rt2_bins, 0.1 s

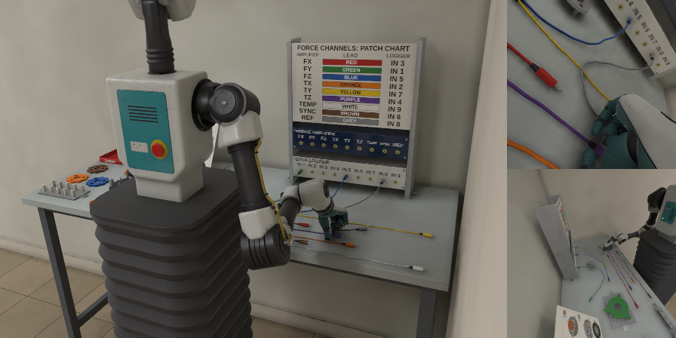R 322 -341 -3, -1 -20 -98, 100 -2 0, 10, tips 18 29 106, 18 64 107, 6 44 74, -10 40 66, -22 39 59. Base. Camera -923 -680 736, 84 41 -36, 42 -91 -5

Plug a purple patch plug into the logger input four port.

0 128 128 128 128 128 128 247 128 128 128 128 128 128 128 128 128 128 128 128 128 128 128 128 128 128
